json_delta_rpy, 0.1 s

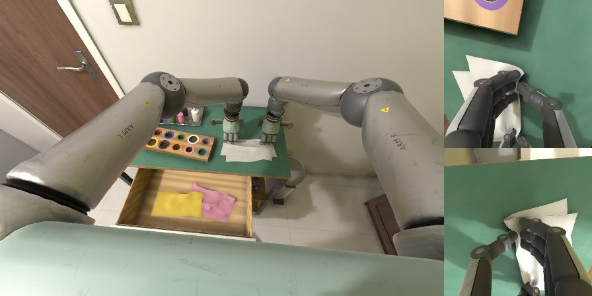R 644 -168 818, -5 0 -100, -100 -1 5, 2, tips 0 -10 143, 23 11 145, 0 10 145, -23 10 146. L 634 7 825, 0 -1 -100, 100 -1 0, 0, tips 0 7 144, 23 -6 145, 0 -11 147, -23 -5 145. Base. Head 5 56. Camera 128 5 1492, 55 5 -83, 9 -100 0

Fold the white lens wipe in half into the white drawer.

{"right": {"position": {"x": 0.7, "y": 0.4, "z": 0.0}, "grip": 0.00, "ring": {"ring_x": 0.0, "ring_y": -1.2, "ring_z": 0.0}}}
